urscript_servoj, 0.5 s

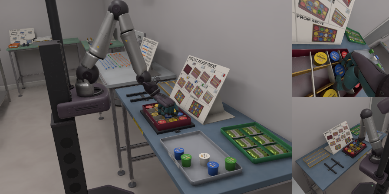R joints 8 33 -17 131 16 -18 9, 419 -186 885, 2 0 -100, 71 -70 1, 22, tips 17 21 107, 17 71 108, 6 45 64, -10 43 57, -22 41 52. Torso joints 710. Base. Camera -22 -1389 1460, 25 91 -34, 95 -29 -7
servoj([0.1416, 0.5687, -0.3047, 2.2899, 0.2718, -0.3221, 0.1536])
rq_move(197)
set_thumb([0.017, 0.021, 0.107])
set_index([0.017, 0.071, 0.108])
set_middle([0.006, 0.045, 0.064])
set_ring([-0.010, 0.043, 0.057])
set_little([-0.022, 0.041, 0.052])
set_torso([0.710])
set_base([0.000, 0.000, 0.0000])

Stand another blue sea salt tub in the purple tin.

servoj([0.1420, 0.5707, -0.3044, 2.2899, 0.2676, -0.3239, 0.1582])
rq_move(192)
set_thumb([0.017, 0.018, 0.107])
set_index([0.017, 0.073, 0.108])
set_ring([-0.010, 0.042, 0.057])
set_little([-0.021, 0.041, 0.052])
